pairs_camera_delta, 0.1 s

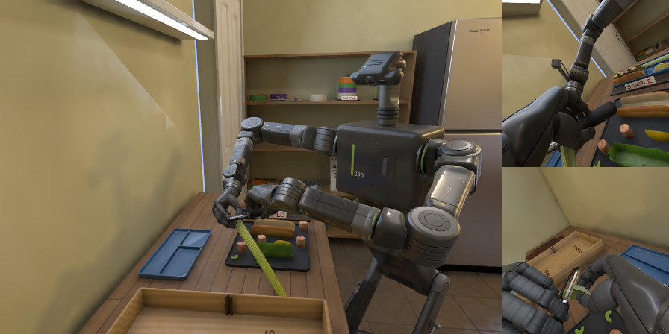R -46 169 949, 48 66 -58, -84 16 -52, 7, tips 14 33 124, 24 55 125, 7 55 126, -10 43 56, -22 42 51. L 31 139 970, -21 72 66, 40 68 -62, 20, tips 16 -30 124, 21 -65 126, 4 -64 125, -12 -63 122, -23 -48 104. Base. Camera 1404, -2 -97 -26

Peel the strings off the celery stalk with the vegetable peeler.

R: position x=+0 y=-2 z=-1 rotation rx=+0.0 ry=+0.0 rz=+0.0 grip=-7 thumb thumb_x=+3 thumb_y=+15 thumb_z=-5 index index_x=-1 index_y=-7 index_z=-3 middle middle_x=-1 middle_y=-8 middle_z=-4 ring ring_x=+0 ring_y=+0 ring_z=+0 little little_x=+0 little_y=+0 little_z=+0 | L: position x=+22 y=+29 z=-21 rotation rx=+0.7 ry=+0.9 rz=-1.6 grip=-15 thumb thumb_x=+1 thumb_y=-28 thumb_z=-11 index index_x=-1 index_y=+12 index_z=-4 middle middle_x=+0 middle_y=+8 middle_z=-3 ring ring_x=+0 ring_y=+6 ring_z=-1 little little_x=+0 little_y=+0 little_z=+0 | base forward=+0 left=+0 turn_left=+0.0
